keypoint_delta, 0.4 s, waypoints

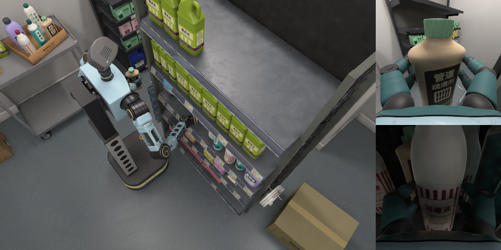R 142 1553 935, 94 1 33, 33 0 -94, 62, tips 18 -38 130, 19 40 131, -19 40 131, -19 -39 131. L -427 1519 1220, 11 0 99, 99 0 -11, 79, tips 19 48 131, 19 -47 131, -19 -47 131, -19 47 131. Base. Camera 1655, -3 88 48, 100 3 0

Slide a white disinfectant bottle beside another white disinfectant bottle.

R468498559460499536482499579t500523496i500465492m500464490r500534491 L500499500485500501514500498t500473497i499539495m499539495r499463494 B500500500
